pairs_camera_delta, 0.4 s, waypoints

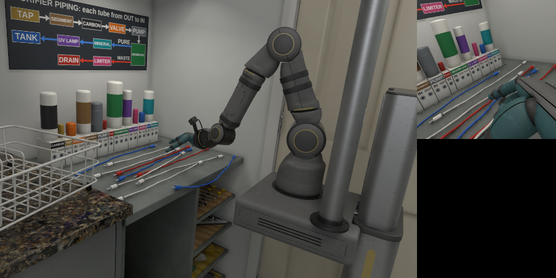R -132 24 1117, -91 41 11, 0 -26 97, 61, tips 13 -11 103, 13 89 104, 5 37 63. Base. Camera 447, 9 -96 -26

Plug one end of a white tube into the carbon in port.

position x=+2 y=-2 z=+0 grip=-1 thumb thumb_x=+0 thumb_y=+0 thumb_z=+0 index index_x=+0 index_y=+0 index_z=+0 middle middle_x=+0 middle_y=+0 middle_z=+0 | base forward=+10 left=+2 turn_left=+0.0
